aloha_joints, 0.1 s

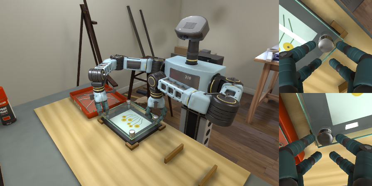R joints 100 49 -92 91 -83 95 147, 516 -242 84, 0 0 -100, 25 97 0, 36, tips 18 -26 131, 19 26 131, -19 15 128, -19 -15 128. L joints 98 22 -86 115 -81 93 -137, 344 7 84, 1 0 -100, -63 78 -1, 35, tips 19 26 130, 19 -25 131, -19 -15 128, -19 15 128. Torso joints 724. Base. Camera 871 495 613, -58 -67 -47, -75 66 -2
[1.712, 0.386, -1.493, 2.015, -1.406, 1.630, -2.394, 0.31, 0.019, 0.026, 0.130, 0.019, -0.025, 0.131, -0.019, -0.015, 0.128, -0.019, 0.015, 0.128, 1.741, 0.850, -1.606, 1.582, -1.457, 1.661, 2.562, 0.32, 0.018, -0.026, 0.131, 0.019, 0.026, 0.131, -0.019, 0.015, 0.128, -0.019, -0.015, 0.128, 0.724, 0.000, 0.000, 0.000]

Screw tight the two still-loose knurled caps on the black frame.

[1.754, 0.406, -1.526, 2.061, -1.376, 1.598, -1.717, 0.32, 0.019, 0.026, 0.131, 0.019, -0.027, 0.131, -0.019, -0.024, 0.131, -0.019, 0.024, 0.130, 1.723, 0.831, -1.583, 1.591, -1.466, 1.661, 1.938, 0.33, 0.018, -0.026, 0.131, 0.019, 0.026, 0.131, -0.019, 0.025, 0.130, -0.019, -0.025, 0.130, 0.724, 0.000, 0.000, 0.000]
